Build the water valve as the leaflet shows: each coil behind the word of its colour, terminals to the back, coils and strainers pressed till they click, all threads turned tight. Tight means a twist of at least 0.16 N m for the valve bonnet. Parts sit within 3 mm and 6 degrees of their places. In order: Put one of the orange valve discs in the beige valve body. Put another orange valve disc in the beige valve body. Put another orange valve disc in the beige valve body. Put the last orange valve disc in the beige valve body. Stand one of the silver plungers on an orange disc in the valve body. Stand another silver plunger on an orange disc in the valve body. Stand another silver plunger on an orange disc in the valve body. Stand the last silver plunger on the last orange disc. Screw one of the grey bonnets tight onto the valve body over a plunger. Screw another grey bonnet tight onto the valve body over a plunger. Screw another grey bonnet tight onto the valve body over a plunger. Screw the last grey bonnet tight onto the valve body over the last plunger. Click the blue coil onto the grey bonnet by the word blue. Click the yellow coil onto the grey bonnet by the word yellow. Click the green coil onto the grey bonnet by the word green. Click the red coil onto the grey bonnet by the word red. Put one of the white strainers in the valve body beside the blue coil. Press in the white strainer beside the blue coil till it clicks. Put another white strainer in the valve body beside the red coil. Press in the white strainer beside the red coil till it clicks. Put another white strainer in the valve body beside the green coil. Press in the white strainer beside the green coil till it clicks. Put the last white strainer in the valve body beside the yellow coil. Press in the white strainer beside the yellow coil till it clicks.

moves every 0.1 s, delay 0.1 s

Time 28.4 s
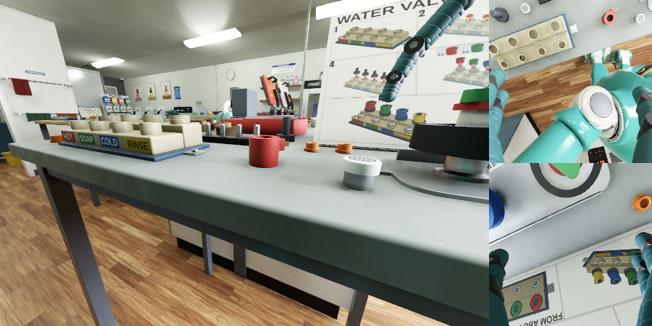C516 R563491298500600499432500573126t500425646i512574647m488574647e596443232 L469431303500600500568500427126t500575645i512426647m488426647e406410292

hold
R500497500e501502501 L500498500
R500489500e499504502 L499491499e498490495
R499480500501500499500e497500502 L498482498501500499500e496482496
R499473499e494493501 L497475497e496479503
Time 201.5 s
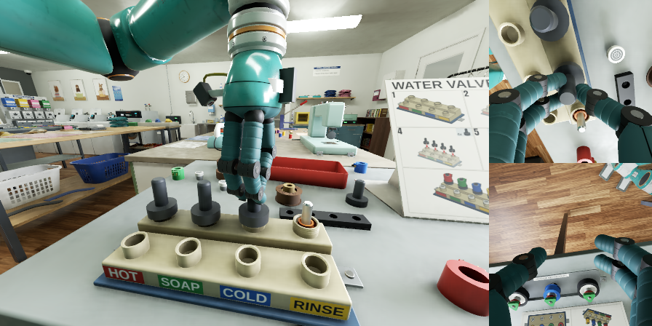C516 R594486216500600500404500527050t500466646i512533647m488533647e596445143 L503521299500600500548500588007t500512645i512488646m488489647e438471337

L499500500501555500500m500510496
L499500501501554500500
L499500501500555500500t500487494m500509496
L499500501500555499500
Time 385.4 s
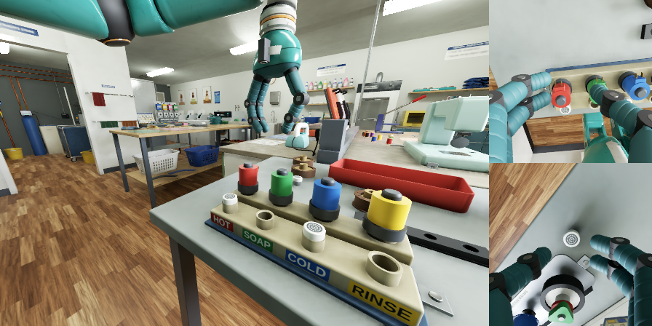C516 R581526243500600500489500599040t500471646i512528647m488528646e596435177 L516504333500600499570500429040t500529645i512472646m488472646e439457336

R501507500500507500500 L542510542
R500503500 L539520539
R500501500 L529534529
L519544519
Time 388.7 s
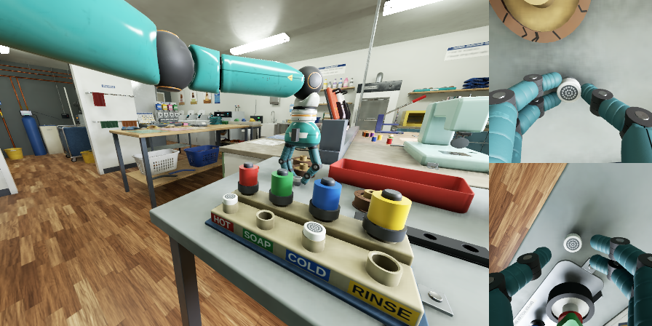C516 R582529243500600500498500600040t500471646i512528647m488528646e597437178 L537539354500600500570500429018t500518646i512483647m488483647e464477335

Lt500493498
L500499500m500503499
L500495500m500504498
L500490500i500505498
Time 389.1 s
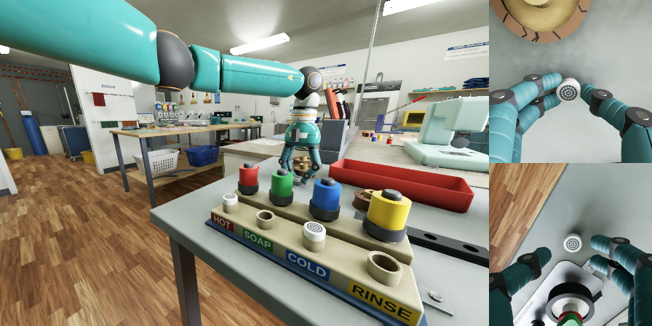C516 R582529243500600500498500600040t500471646i512528647m488528646e597437178 L537539355500600500570500429017t500517645i512483647m488483647e464476335

L500480500
L500470500m500504499
L500459499t500494498
L499451497
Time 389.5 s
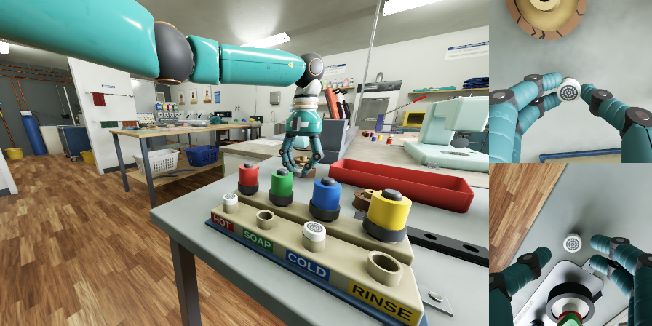C516 R582529243500600500498500600040t500471646i512528647m488528646e597437178 L537531355500600500570500429017t500517645i512483646m488484646e464473335

L494449487
L487452476
L479466463t500493498i500505499m500505499e474480503
Re498497501 L473482453t500493497i500506498e469486503
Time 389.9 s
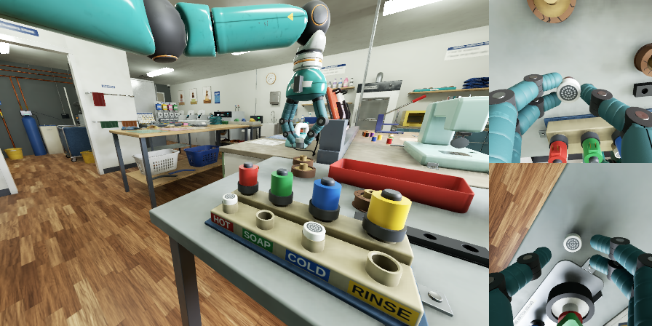C516 R582529243500600500498500600040t500471646i512528647m488528646e597437178 L534509349500600500570500429017t500517645i512483646m488483646e461463335

L471494447e469492502
L471498446m500506498
L471502446
L471503447
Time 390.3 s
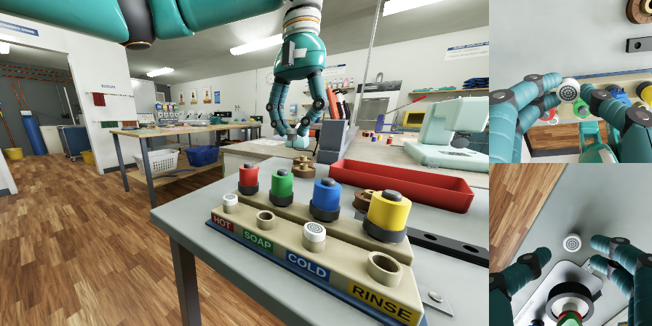C516 R582529243500600500498500600040t500471646i512528647m488528646e597436179 L522505328500600501570500429016t500517645i512483646m488483647e448458336

L473511451
L476521456
L484528469
L491529483
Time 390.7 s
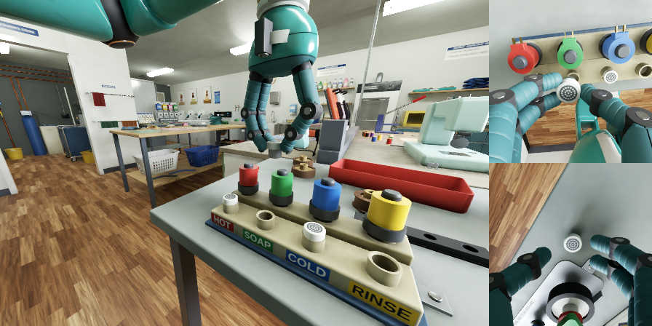C516 R582529243500600500498500600040t500471646i512528647m488528646e597436179 L510509307500600501570500429016t500517645i512483646m488484647e441458336

L496524492
L499516497
L500508499
L500502500
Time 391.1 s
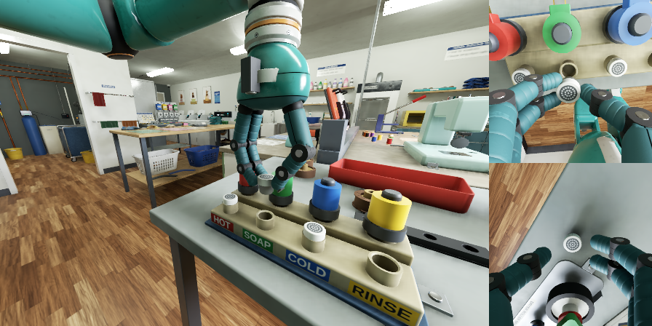C516 R582529243500600500498500600040t500471646i512528647m488528646e597436179 L507519302500600500570500429016t500517645i512483646m488484647e440462337

hold
hold
L500506501e499499500
L500513502
L500515502
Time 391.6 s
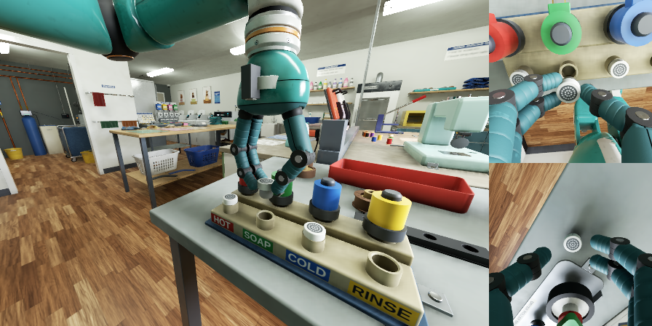C516 R582529243500600500498500600040t500471646i512528647m488528646e597436179 L507521302500600500570500429016t500517645i512483646m488484647e440463337

L500515500
L500511500
L500507500
L500506500
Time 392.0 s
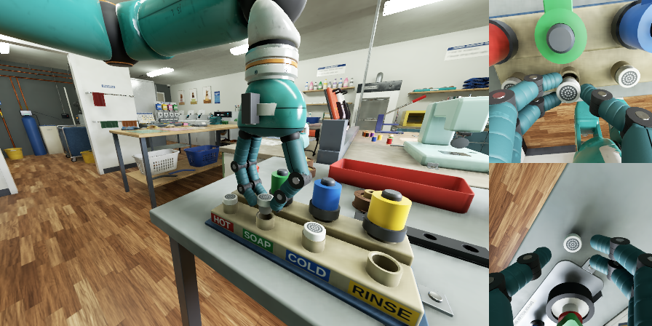C516 R582529243500600500498500600040t500471646i512528647m488528646e597436179 L507527302500600500570500429016t500517645i512483646m488484647e440465337

L500505500
L500505500
L500505500
L500505500
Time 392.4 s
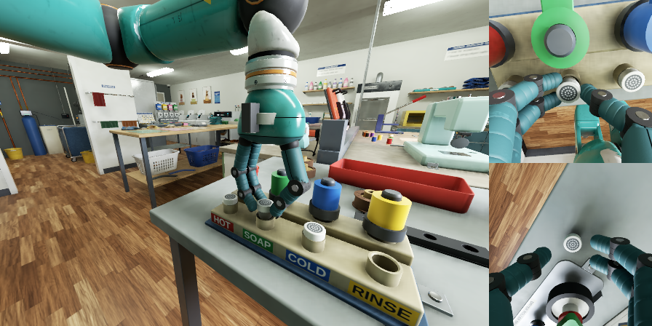C516 R582529243500600500498500600040t500471646i512528647m488528646e597436179 L507529302500600500570500429016t500517645i512484646m488484646e440467337

L500504500
hold
hold
hold
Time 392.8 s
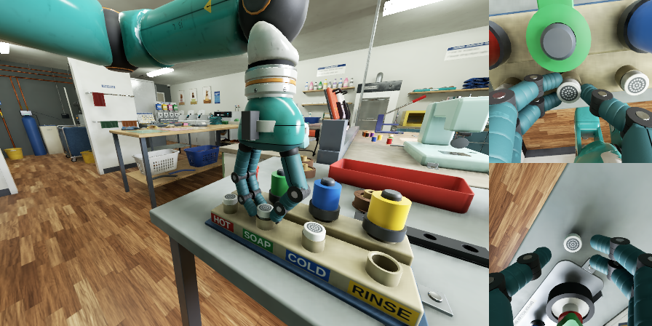C516 R582529243500600500498500600040t500471646i512528647m488528646e597436179 L507531302500600500570500429016t500517645i512484646m488484646e441468337

Lt500496499i500503499m500503499
Lt500499500i500500501m500500501
Lt500501500i500498500m500498500
Lt500503500i500497500m500497500
hold
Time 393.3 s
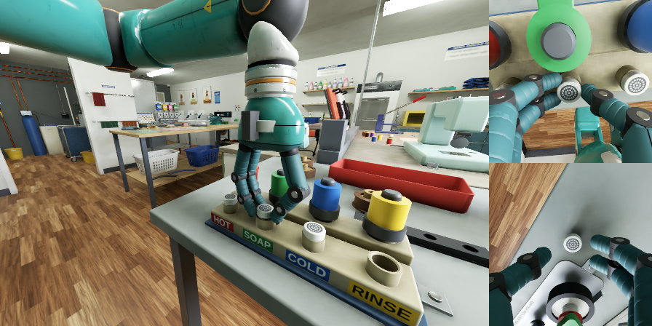C516 R582529243500600500498500600040t500471646i512528647m488528646e597436179 L507531302500600500570500429018t500519646i512483647m488483647e441468337

hold
Li500499500m500498500
Lt500501500i500499500
L500497500i500499500
L500491499i500499500m500499500
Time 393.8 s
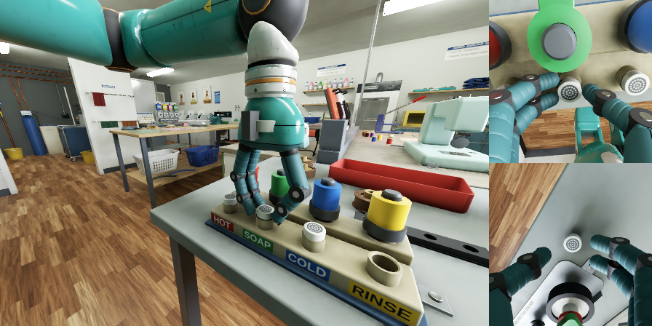C516 R582529243500600500498500600040t500471646i512528647m488528646e597436179 L507531302500600500570500429024t500521645i512480647m488480647e441468337

L501488499
L501490499
L501494499
hold
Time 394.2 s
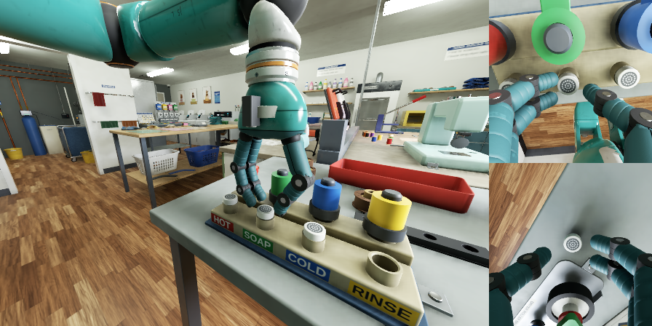C516 R582529243500600500498500600040t500471646i512528647m488528646e597436179 L507527302500600500570500429025t500522646i512480647m488479647e441466337

hold
Lt500496500i500504500m500505500
Lt500495500i500505500
Lt500495500i500505500m500505500
